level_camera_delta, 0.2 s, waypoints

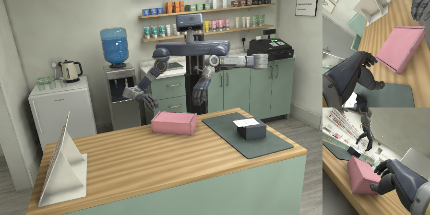R -93 593 1558, 49 72 -49, 51 -70 -50, 36, tips 15 24 124, 21 75 125, 4 76 125, -13 68 121, -28 69 109. L 179 534 1459, 3 100 -3, 71 0 71, 65, tips 15 -6 124, 21 -87 125, 4 -87 125, -13 -87 121, -27 -88 110. Base. Camera 1555, -3 35 93, 100 8 0

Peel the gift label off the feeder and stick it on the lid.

R502496506500518500498t500503500i500501500m500500500r500496500l500495500 L530490470503515495493t500497500i500502501m500500500r500500500l500499500 B500500500
